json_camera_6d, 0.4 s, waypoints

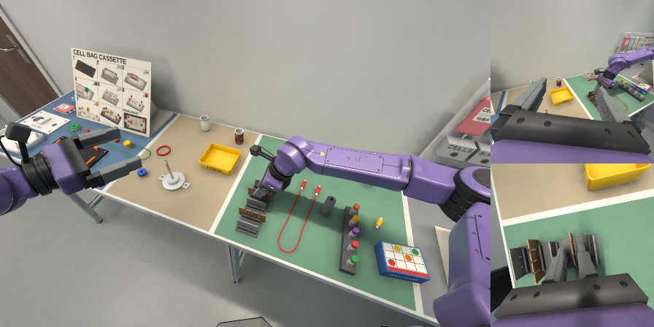R 48 85 686, -37 51 78, 35 -69 63, 24. L -260 -34 456, 72 -39 57, 66 64 -39, 94. Base. Camera 621, 0 -66 -75
{"right": {"position": [0.048, 0.085, 0.686], "rotation": [-0.861, -0.504, -0.071, 0.355, -0.694, 0.626], "gripper": 0.024}, "left": {"position": [-0.260, -0.034, 0.456], "rotation": [0.207, -0.660, -0.722, 0.660, 0.639, -0.394], "gripper": 0.094}, "base": [0.000, 0.000, 0.000]}

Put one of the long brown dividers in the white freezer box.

{"right": {"position": [0.048, 0.088, 0.689], "rotation": [-0.860, -0.505, -0.072, 0.355, -0.694, 0.626], "gripper": 0.000}, "left": {"position": [-0.260, -0.034, 0.456], "rotation": [0.207, -0.659, -0.723, 0.660, 0.640, -0.394], "gripper": 0.094}, "base": [0.000, 0.000, 0.000]}
